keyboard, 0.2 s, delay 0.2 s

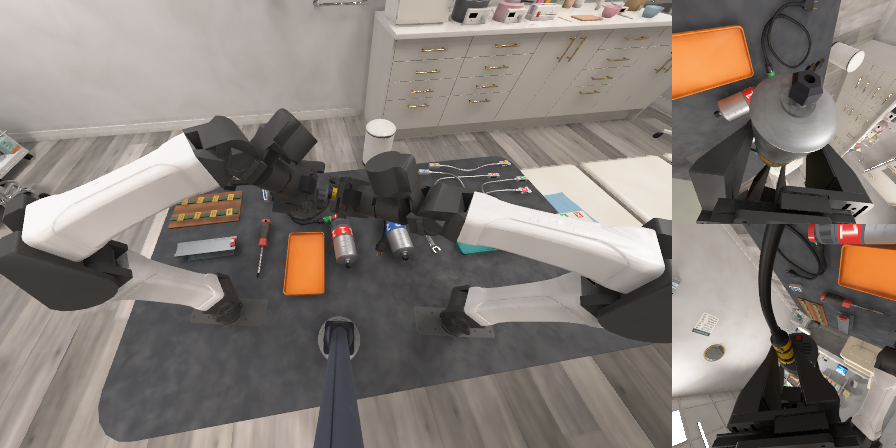R 22 405 372, -68 43 59, -20 67 -72, 21. L -100 397 377, 32 82 47, 18 -54 82, 65. Camera 635, 0 81 58, 100 0 0

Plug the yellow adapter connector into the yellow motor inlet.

R> d1 r1 k5 q1 x10 L> d1 w1 i2 e1 x10
